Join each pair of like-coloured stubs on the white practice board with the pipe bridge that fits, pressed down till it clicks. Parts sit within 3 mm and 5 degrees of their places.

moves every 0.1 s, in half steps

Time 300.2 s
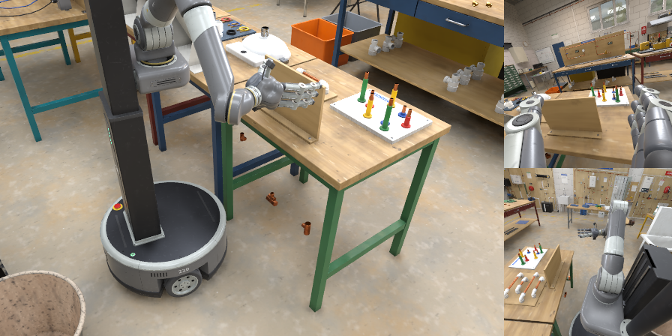C538 R528648555563507577573527437152t500408676i530590678m500590678r470590678e448577565

hold
B500500498
B500500492
B500500484
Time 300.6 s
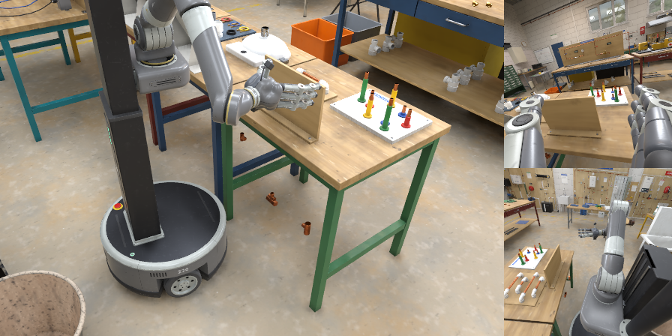C538 R527648553564507576572527436152t500408676i530590678m500590678r470590678e447577564

B500500477
B500500469
R500500498 B500500462
B500500456
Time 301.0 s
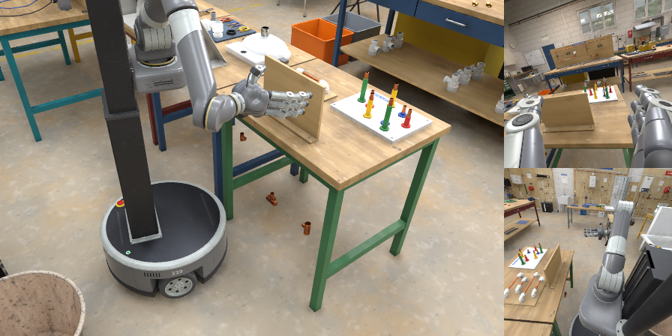C538 R520648540572507569565527429152t500408676i530590678m500590678r470590678e441577560

R498500499 B500500450
B500500443
B500500438
B500500434
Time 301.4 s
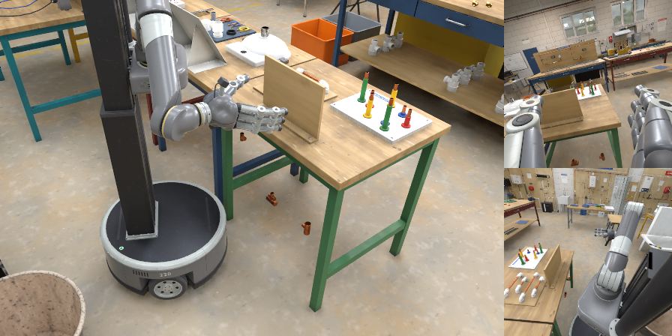C538 R502648519583507555552527419152t500408676i530590678m500590678r470590678e430577553

B500500429
B500500426
B500500423
B500500421
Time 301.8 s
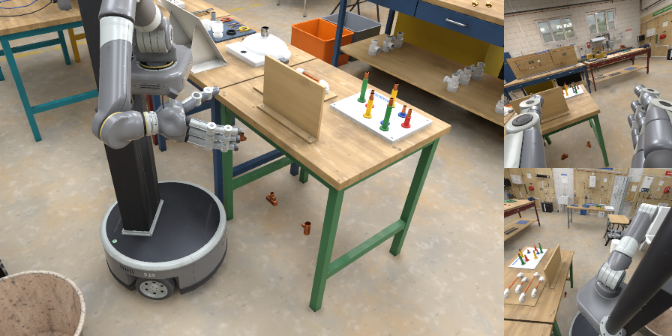C538 R476648497594507534531527409152t500408676i530590678m500590678r470590678e413577547

B500500420
B500500419
B500500419
B500500420
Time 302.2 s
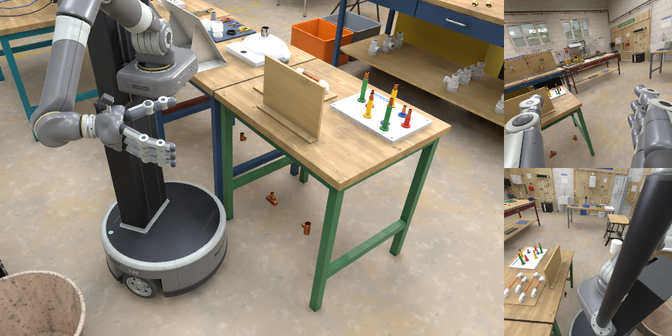C538 R442648482599507510508527404152t500408676i530590678m500590678r470590678e394577546

B500500421
B500500423
B500500427
B500500431
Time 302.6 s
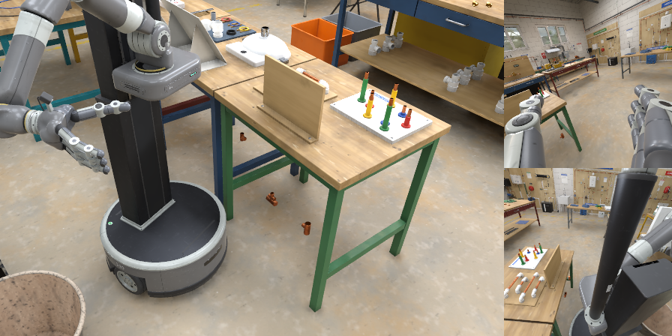C538 R408648475599507486485527405152t500408676i530590678m500590678r470590678e376577549

B500500435
B500500439
B500500445
B500500451
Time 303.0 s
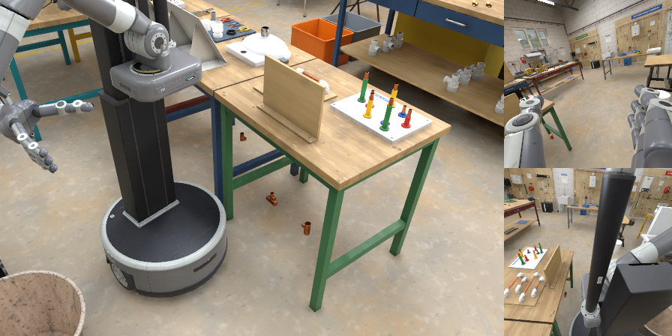C538 R381648476595507468468527409152t500408676i530590678m500590678r470590678e363577554

B500500458
B500500464
B500500471
R502500500 B500500479
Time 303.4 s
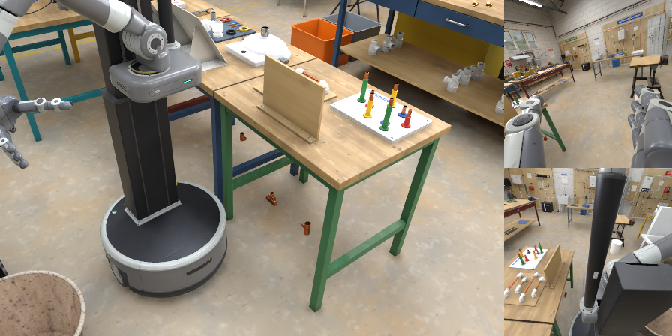C538 R366648478591507459458527413152t500408676i530590678m500590678r470590678e355577559

B500500487
R504500499 B500500494
B503500499
B511500500
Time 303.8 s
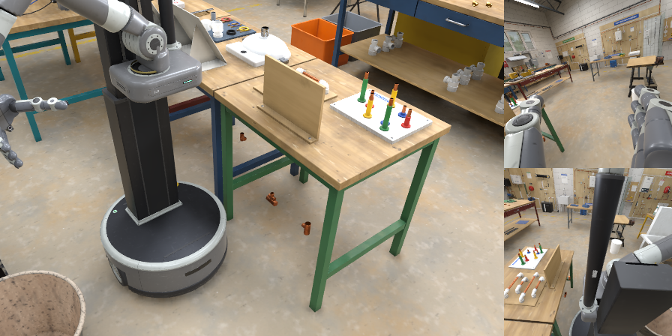C538 R364648478590507457457527414152t500408676i530590678m500590678r470590678e354577559

B520500500
R503500497 B528500501
B535500501
B543500500
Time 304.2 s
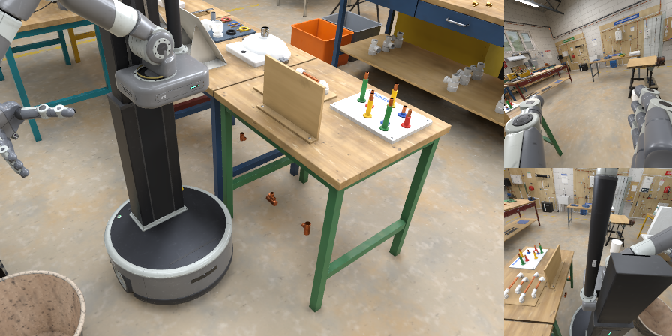C538 R373648467590507457457527414152t500408676i530590678m500590678r470590678e362577550

B550500500
B555500500
B560500500
B564500500
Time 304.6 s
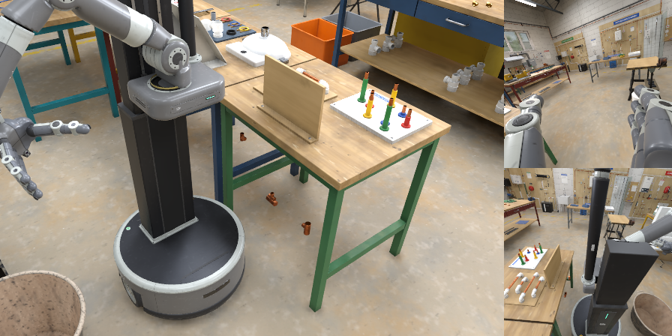C538 R389648448590507457457527414152t500408676i530590678m500590678r470590678e377577531

B566500500
B568500500
B568500500
B567500500
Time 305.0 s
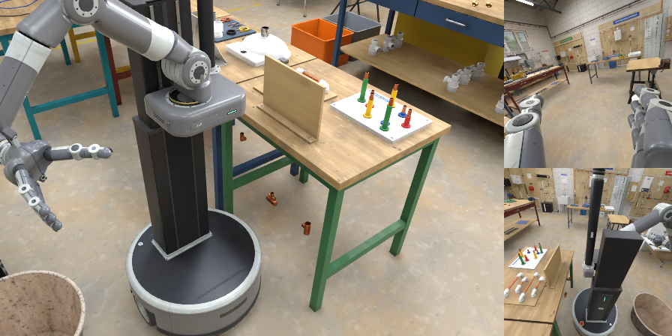C538 R409648424590507457457527414152t500408676i530590678m500590678r470590678e396577508

B565500500
B562500500
B558500500
B552500500
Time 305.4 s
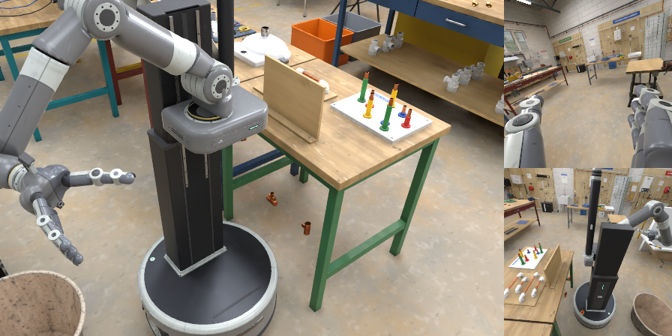C538 R426648403590507457457527414152t500408676i530590678m500590678r470590678e414577486

B546500500
B539500500
B532500500
B523500500
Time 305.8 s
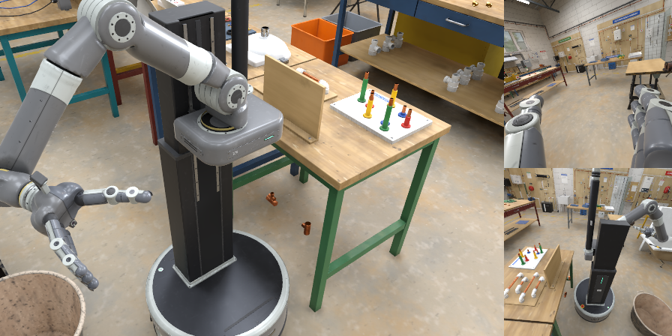C538 R436648390590507457457527414152t500408676i530590678m500590678r470590678e425577472

B515500500
hold
B501500503
B500500509
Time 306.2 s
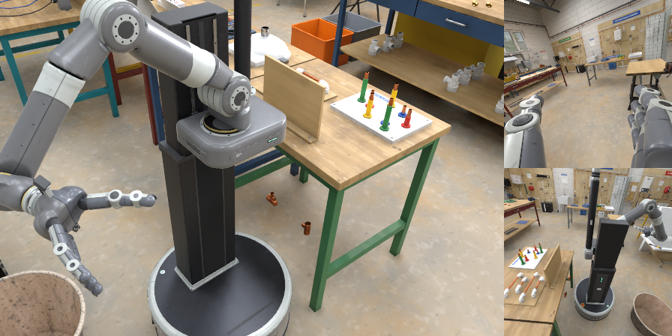C538 R438648388590507458458527413152t500408676i530590678m500590678r470590678e428577469

B500500517
B500500524
R502500500 B500500530
B499500536
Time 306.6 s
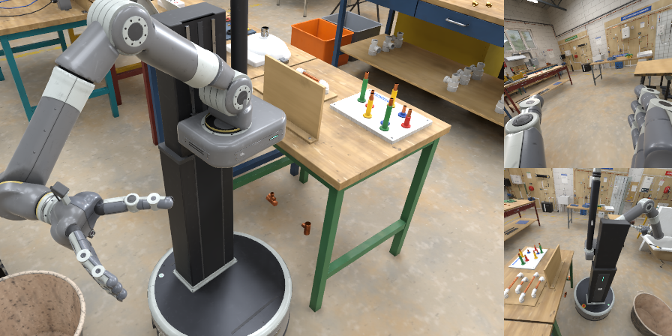C538 R450648386593507465465527410152t500408676i530590678m500590678r470590678e432577466

R502500500 B499500542
B500500548
B500500554
B500500559
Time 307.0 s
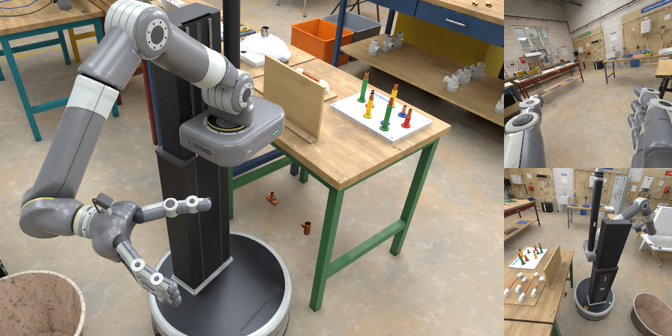C538 R473648384598507480479527406152t500408676i530590678m500590678r470590678e442577461

R502500501 B500500564
B500500568
B500500571
B500500574
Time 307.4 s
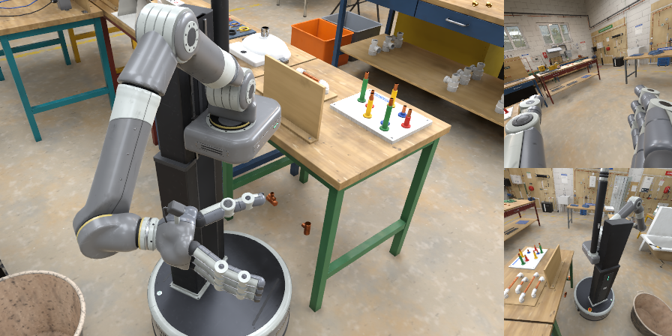C538 R505648388600507502500527404152t500408676i530590678m500590678r470590678e458577457

B500500577
B500500580
B500500581
B500500582
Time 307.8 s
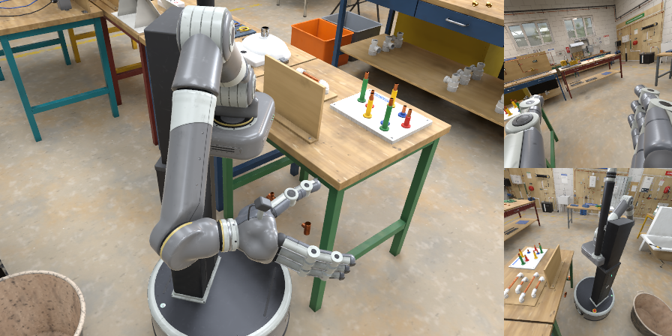C538 R539648401596507526523527407152t500408676i530590678m500590678r470590678e476577456

B500500582
B500500582
B500500581
B500500580
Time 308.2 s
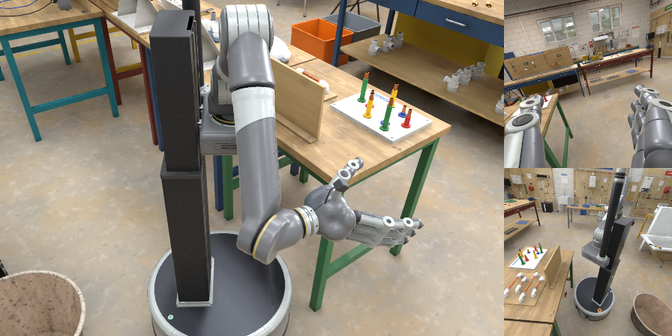C538 R570648423587507550546527416152t500408676i530590678m500590678r470590678e495577460

B500500578
B500500575
B500500572
B500500568
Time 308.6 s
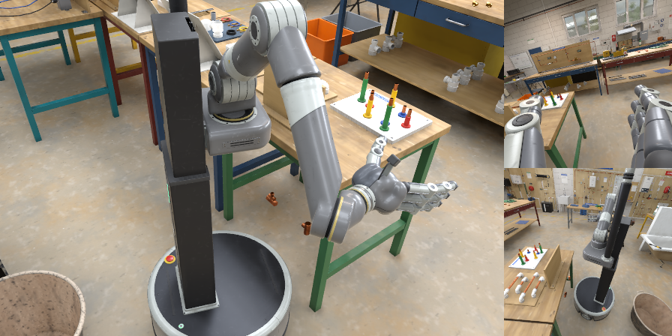C538 R592648448573507568564527428152t500408676i530590678m500590678r470590678e511577467

B500500564
B500500560
B500500555
B500500549
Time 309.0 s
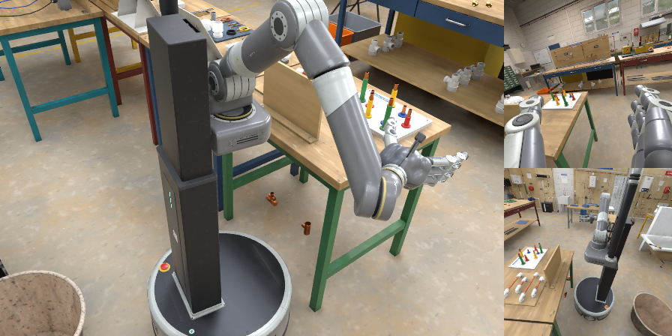C538 R605648472559507580576527441152t500408676i530590678m500590678r470590678e523577476

B500500543
R500498498 B500500537
B500500530
B500500524
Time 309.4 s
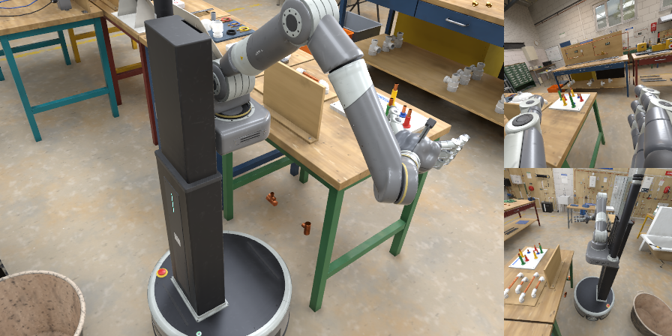C538 R611648486550507586582527450152t500408676i530590678m500590678r470590678e529577483

R498500499 B500500517
B500500510
R500500498
hold
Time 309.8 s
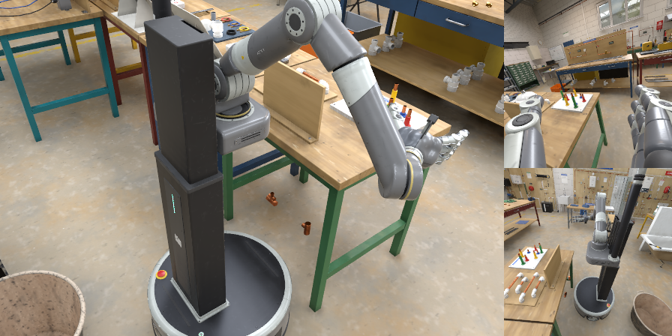C538 R612648490548507587583527452152t500408676i530590678m500590678r470590678e531577485

hold
hold
R494500518t500505500i500495500m500495500r500495500
R489502538t500512500i500488500m500488500r500488500
R484502560499496502500i500489500m500489500r500489500
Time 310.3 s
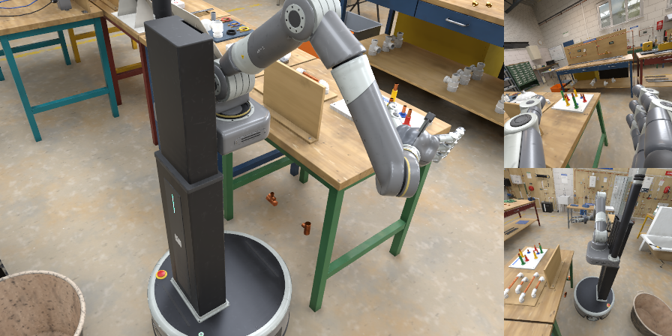C538 R611648493548507587583527452148t500413677i530584679m500584679r470584679e530575486

R478502576497494505500t500510499i500490499m500490499r500490499
R475504589494490508500t500508499i500490499m500490499r500490499
R474504600492486510500t500507500i500489500m500489500r500489500
R472504602489480513500t500506500i500488500m500488500r500488500
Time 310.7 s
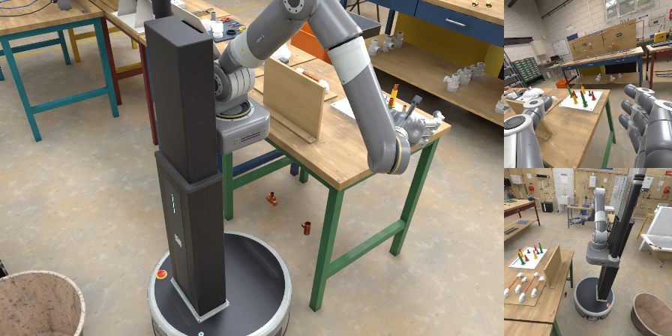C538 R605649513542513590585530456122t500424676i530570678m500570678r470570678e529567497

R472504600487476514500t500507500i500487500m500487500r500487500
R475504597484474517500t500507500i500488500m500488500r500488500
R476504593480472518500t500508499i500488500m500488500r500488500
R478504590479472516500t500509499i500488500m500488500r500488500
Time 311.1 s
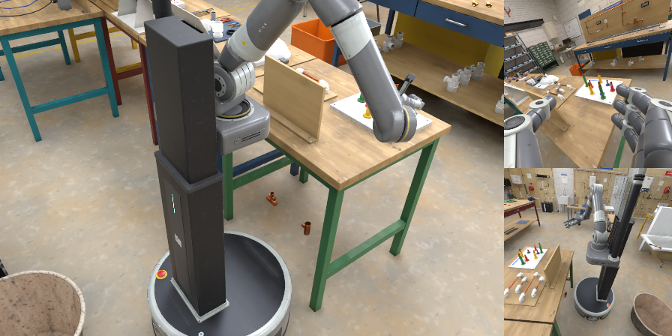C538 R599651535521528594588536469100t500432676i530556678m500555678r470555678e528560510

R478504590479472516500t500510500i500488500m500488500r500488500
R479504588477474514500t500511500i500488500m500488500r500488500
R479504588474474513500t500511500i500488500m500488500r500488500
R478504590474474511500t500511500i500488500m500488500r500488500
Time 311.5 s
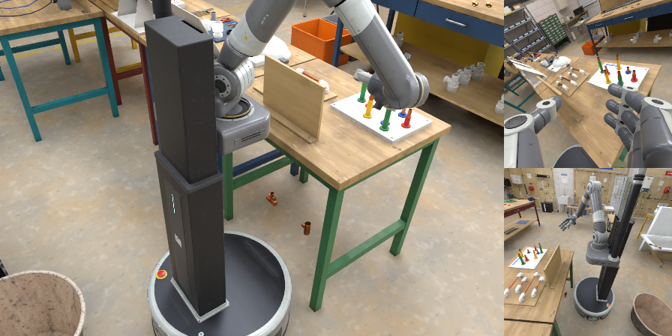C538 R594652555498545589589542481074t500443676i530541678m500541678r470541678e527556522

R478504590473474509500t500511500i500488500m500488500r500488500
R476506591473474507500t500512500i500495500m500495500r500495500
R476506591472476505500t500512500i500495500m500495500r500495500
R478506590471476501500t500512500i500497500m500497500r500497500
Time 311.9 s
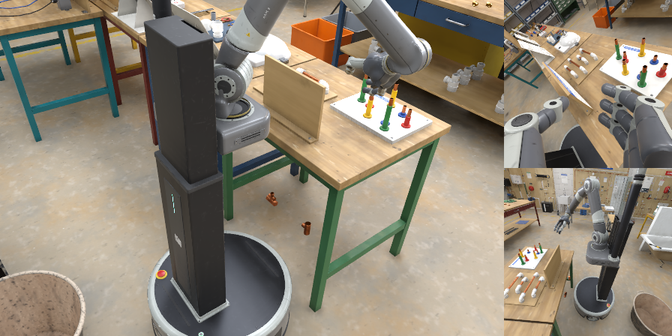C538 R588654575479561576589544489052t500456676i530531678m500531678r470531678e524553533

R476506591473476499500t500512500
R476508591472476497500t500503500i500498500m500498500r500498500
R476508591472476495500t500512496i500493498m500493498r500493498
R474508591471476493500t500502500i500499500m500499500r500499500
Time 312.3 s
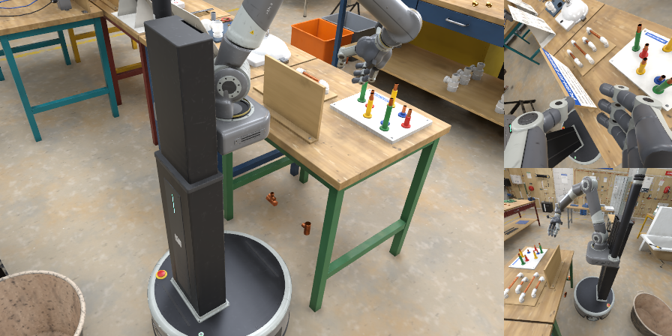C538 R583656595467576556591541497038t500466676i530527678m500527678r470527678e522552543

R474508593473476490500t500511498i500496499m500496499r500496499
R474510591474476486500t500500501i500503501m500503501r500503501
R472512592475478484500t500500501
R470512592479478481500
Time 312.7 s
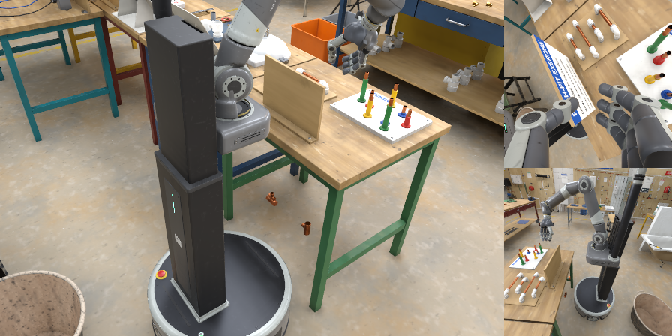C538 R577659615466589532594533506033t500471675i530527678m500527678r470527678e522552553

R471514590480476478500
R471514590482476478500
R471516590485476475500
R469518588489476472500
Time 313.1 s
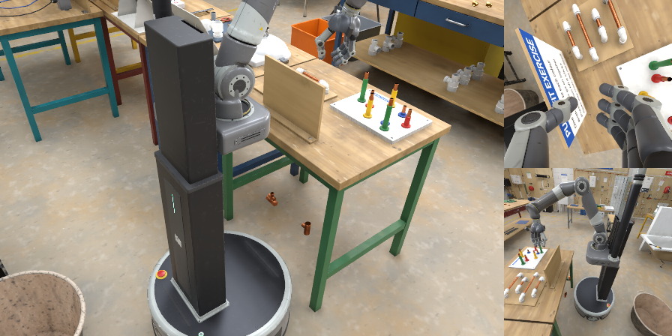C538 R571663635478597513596519521035t500470676i530528678m500528678r470528678e521554565

R468518586491478471500
R468520586495478472500
R468524586499476471500
R470528586501476471500
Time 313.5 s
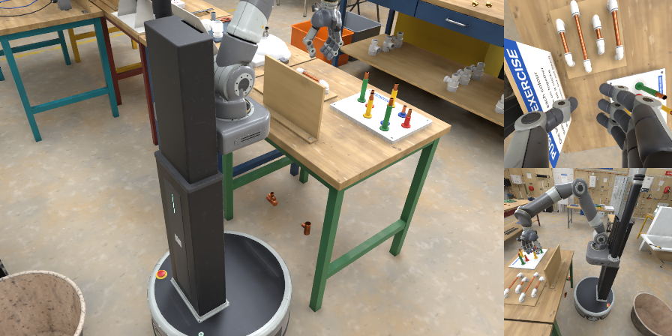C538 R565667655497600506593500537035t500470676i530528678m500528678r470528678e517557575

R468532586503476472500
R471536588506478474500
R471542588509480477500
R475550587510484483500
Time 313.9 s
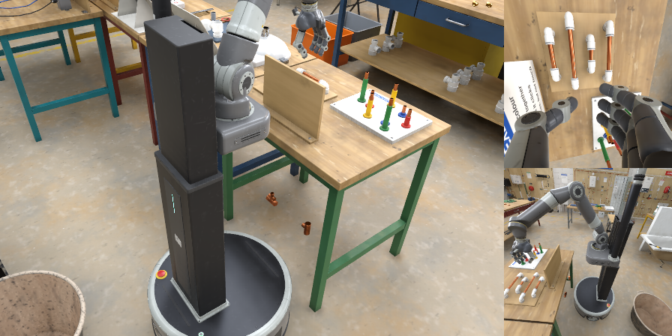C538 R558675675515598510583482552035t500470676i530528678m500528678r470528678e514561587

R478558584507486488500
R482568577506490492500
R488576565505496495500
R497574546
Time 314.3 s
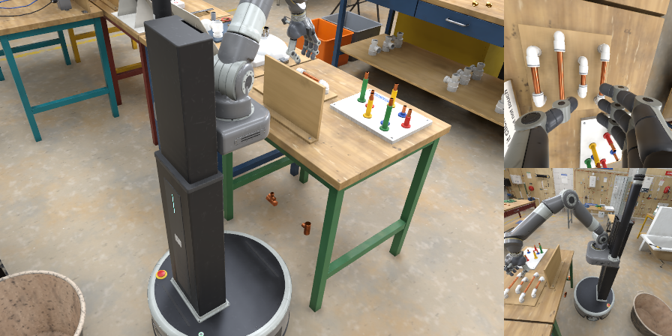C538 R554690692520597514578475557035t500470676i530528678m500528678r470528678e514572602

R501566529
R503550514
R505532503
R504516499
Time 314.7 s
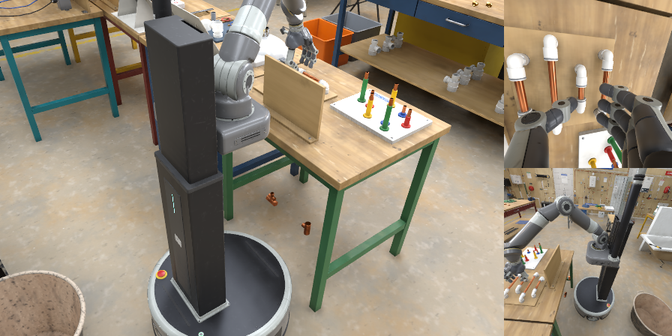C538 R554701697521597515578474557035t500470676i530528678m500528678r470528678e516579608

hold
hold
hold
hold
R501516496500498500500
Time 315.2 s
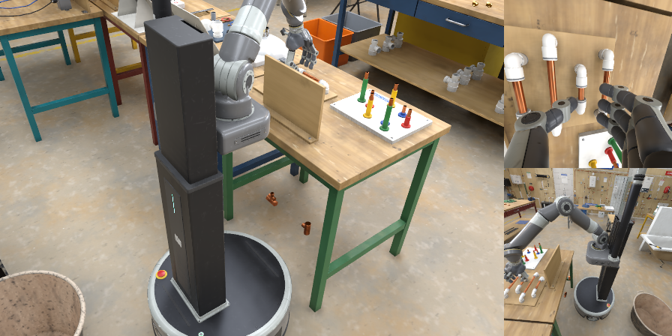C538 R554702697521597515578474557035t500470676i530528678m500528678r470528678e516579608

R500534492
R502548491
R503552495
R504544499e514524513
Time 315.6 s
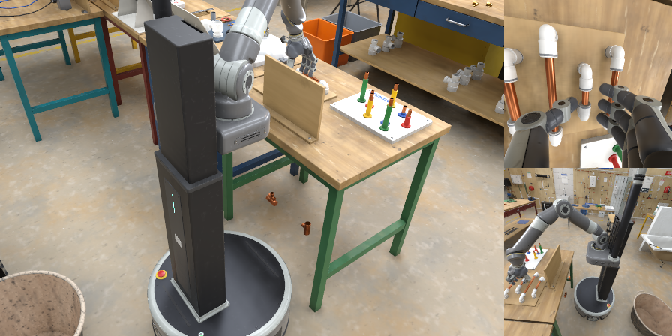C538 R555712696521597515577474558035t500470676i530528678m500528678r470528678e517583611

R504532501
R507522502
R502518501
hold
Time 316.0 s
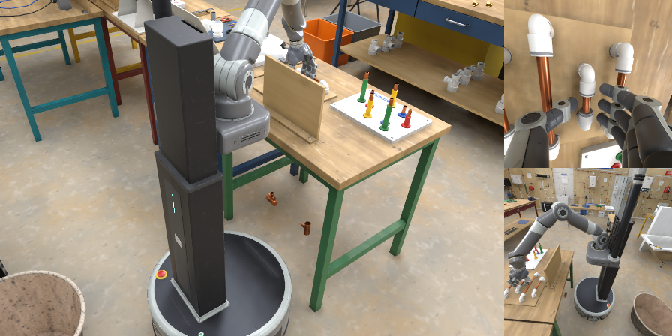C538 R556718696521597515577474558035t500470676i530528678m500528678r470528678e519587613

R500502500
hold
Rt500505500i500495500m500495500r500495500
hold
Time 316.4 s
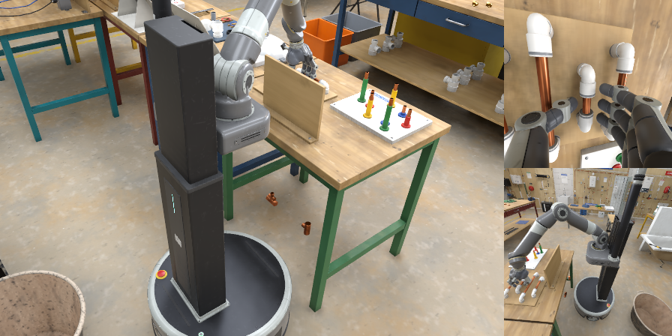C538 R556718696521597515577474558034t500470676i530527678m500527678r470527678e519587613

Rt500505500i500495500m500495500r500495500
Rt500505500i500495500m500495500r500495500
Rt500505500i500495500m500495500r500495500
Rt500505500i500495500m500495500r500495500
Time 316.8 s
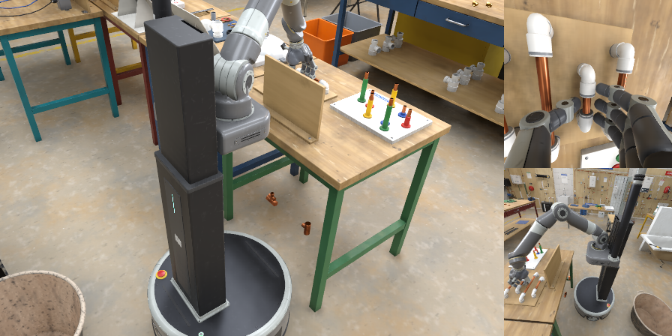C538 R556718696521597515577474558021t500476676i530521678m500521678r470521678e519587613

Rt500505500i500495500m500495500r500495500
Rt500500501i500499500m500495500r500499500
Rt500499500m500495500
Rm500495500
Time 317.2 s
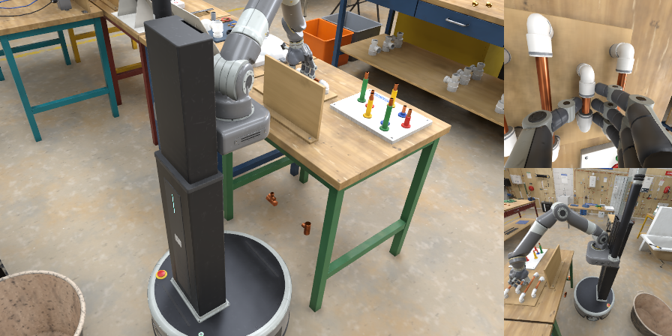C538 R556718696521597515577474558014t500478677i530519679m500515678r470519679e519587613

Ri500500499m500495500
Rm500495500
Rt500505498i500497499m500499499r500497499
Rt500512496i500494499m500496498r500494498
Rt500518493i500491497m500493496r500491497
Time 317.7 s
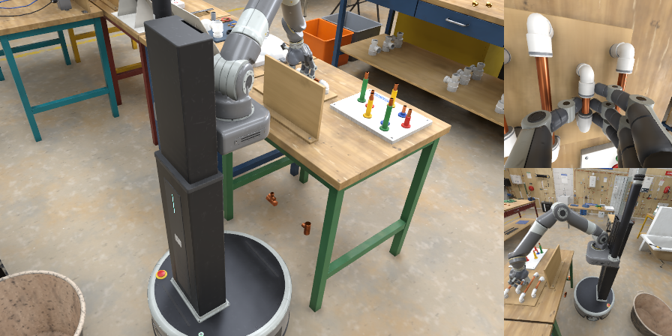C538 R556718696521597515577474558010t500479676i530518678m500512678r470518678e519587613

Rt500518493i500491497m500492496r500491497
R500494500
R500484500i500491497
R500472500t500516494m500491497
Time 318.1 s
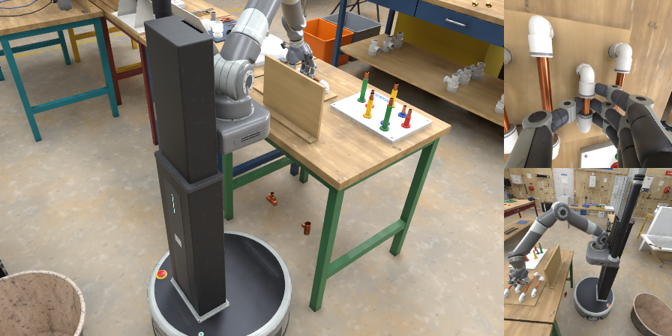C538 R556716696521597515577474558009t500480675i530518678m500512678r470518678e519586613

R501464498
R503454495
R504440493
R505438488
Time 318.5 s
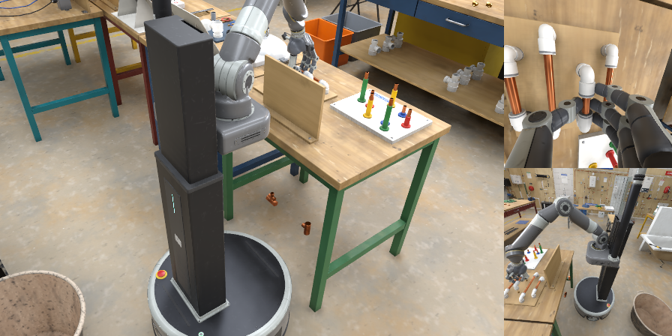C538 R556704695521596516577474558009t500480675i530518678m500512678r470518678e518581608

R509448485
R509466487
R505484495
hold
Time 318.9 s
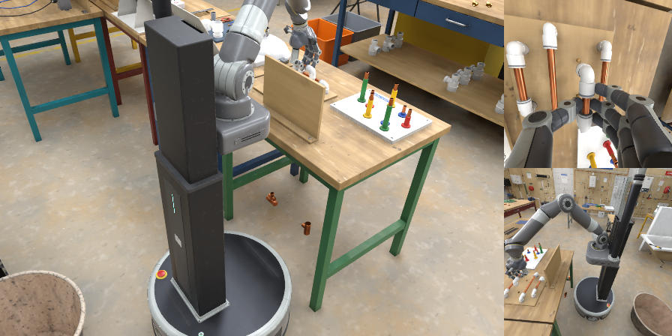C538 R558698693521597516577474558009t500480675i530518678m500512678r470518678e518576604

hold
hold
R515488488
R533474475500504500500
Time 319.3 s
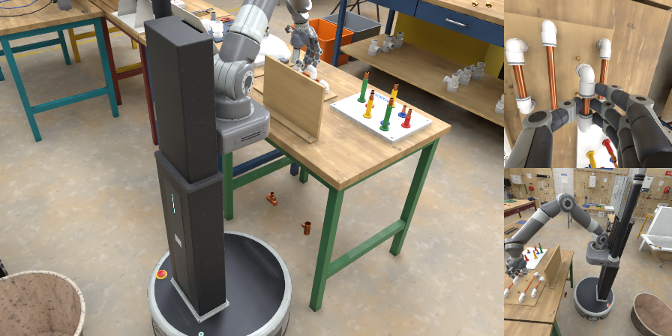C538 R560696691521597515578474557009t500480675i530518678m500512678r470518678e518575603

R551462464500512500500
R559458458500520500500
R561460458500528500500
R561462458500534498500
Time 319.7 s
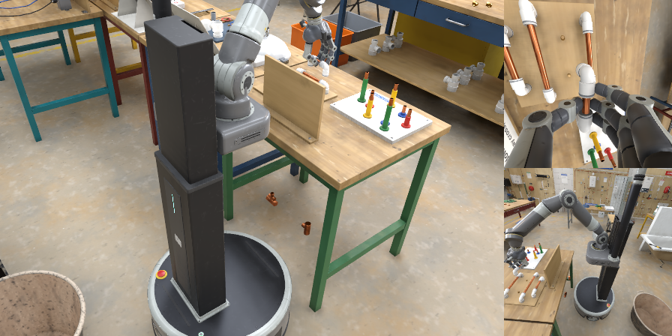C538 R573688682524596512587474543009t500480675i530518678m500512678r470518678e520571598

R558468460500536498500
R555472463500536500500
R557474463500538500500
R558476460500538498500
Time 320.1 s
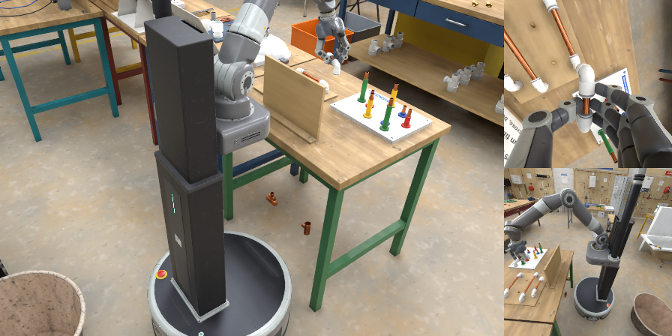C538 R586681673526596505595473516009t500480675i530518678m500512678r470518678e520570596

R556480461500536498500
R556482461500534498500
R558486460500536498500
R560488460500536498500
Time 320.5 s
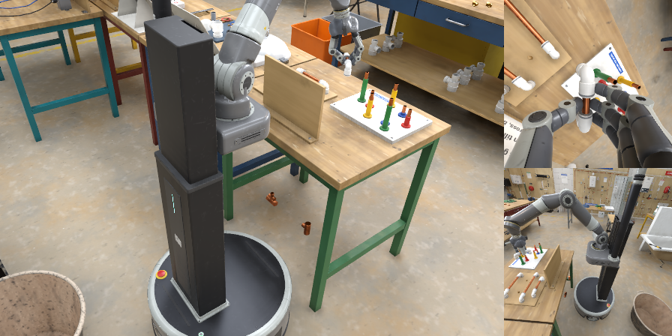C538 R598678664528596497595472489009t500480675i530518678m500512678r470518678e522571595

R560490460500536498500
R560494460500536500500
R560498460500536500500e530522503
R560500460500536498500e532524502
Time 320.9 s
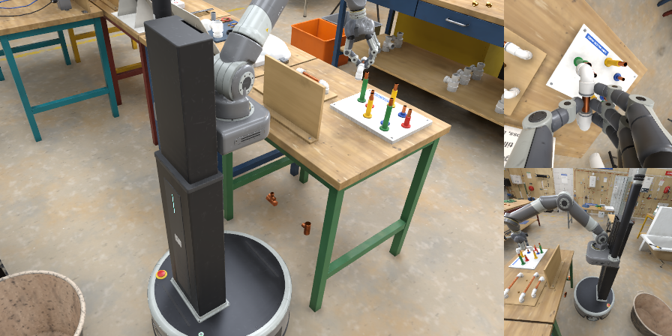C538 R612677655526596490589472463000t500486673i530514676m500508677r470514677e528575596

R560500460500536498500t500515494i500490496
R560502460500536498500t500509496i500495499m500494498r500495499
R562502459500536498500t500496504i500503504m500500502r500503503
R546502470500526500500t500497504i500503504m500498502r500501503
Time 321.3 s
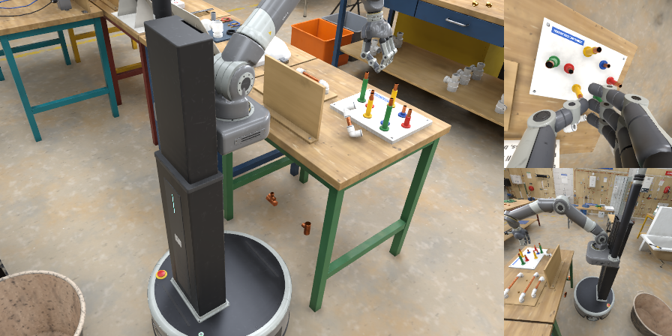C538 R625677646523596482575471440000t500488674i530510677m500509678r470510677e535582598

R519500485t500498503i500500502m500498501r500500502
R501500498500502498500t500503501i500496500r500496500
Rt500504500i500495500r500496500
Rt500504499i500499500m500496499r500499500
